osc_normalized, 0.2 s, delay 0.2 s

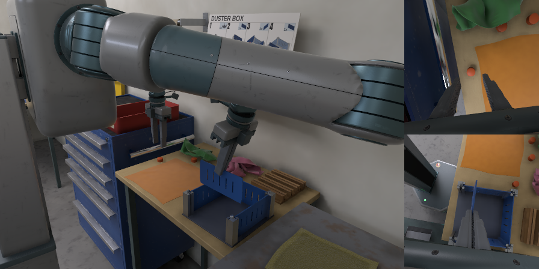R 382 -185 1034, -5 32 -95, 99 16 0, 2. L 430 300 942, 0 0 -100, 12 -99 0, 50. Base. Camera -95 -774 1428, 54 77 -36, 82 -57 1

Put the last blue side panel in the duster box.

[-0.046, -0.005, -0.034, 0.000, 0.000, 0.000, 1.00, 0.000, 0.000, 0.000, 0.000, 0.000, 0.000, 0.22, 0.000, 0.000, 0.000]
